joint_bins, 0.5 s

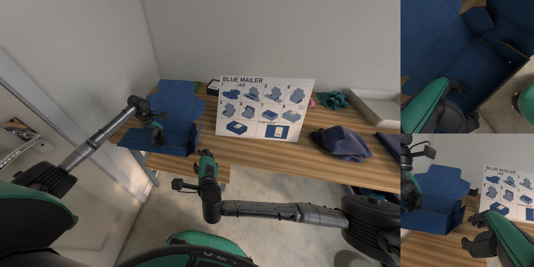R joints 51 23 -99 115 -22 -78 123, 384 100 837, 38 47 -80, 93 -17 34, 44, tips 17 47 122, 21 105 124, 4 106 126, -13 107 121, -21 38 54. L joints 33 44 -26 91 50 -95 12, 453 315 826, -54 7 -84, -83 11 55, 62, tips 24 -26 119, 20 -104 125, 3 -102 126, -13 -107 122, -28 -103 103. Torso joints 276. Base. Head 12 42. Camera 117 15 1330, 66 16 -74, 21 -98 -2

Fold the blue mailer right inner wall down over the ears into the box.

127 104 130 84 124 143 136 116 128 128 128 128 128 128 128 128 128 128 128 128 128 128 128 128 128 128 129 128 128 128 160 128 128 128 128 128 128 128 128 128 128 128 128 128 128 128 128 128 128 128 128 128
